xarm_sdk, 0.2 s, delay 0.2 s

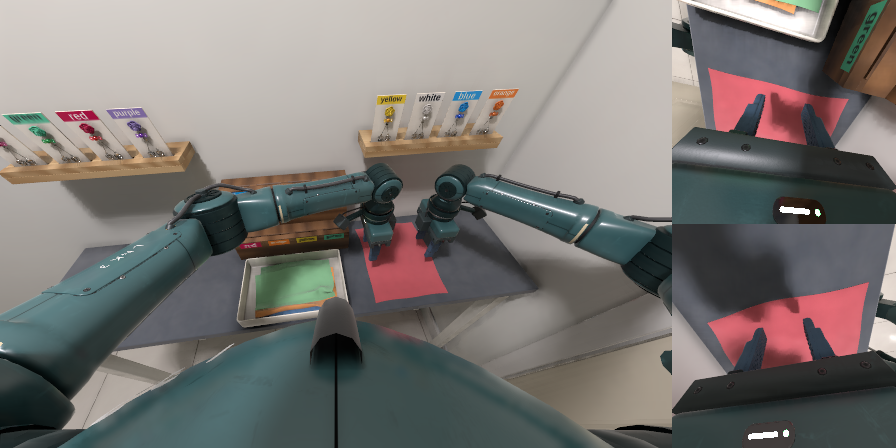R 481 -244 49, 0 1 -100, -99 -14 0, 51. L 458 -89 67, 1 0 -100, 99 15 1, 51. Base. Head 0 48. Camera 108 0 544, 67 0 -74, 0 -100 0
right.set_servo_cartesian([481.1, -244.4, 48.9, 179.8, 0.4, -82.1])
right.set_gripper_position(397)
left.set_servo_cartesian([458.0, -89.3, 67.2, 179.6, 0.1, 98.7])
left.set_gripper_position(393)
base.move(0.0, 0.0, 0.0)
head.move(0.0, 47.9)

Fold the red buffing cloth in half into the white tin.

right.set_servo_cartesian([482.7, -251.1, 21.4, 179.8, 0.4, -82.1])
left.set_servo_cartesian([462.9, -106.2, 26.2, 179.6, 0.6, 99.0])
base.move(-0.1, -0.1, 0.0)
head.move(0.0, 47.7)
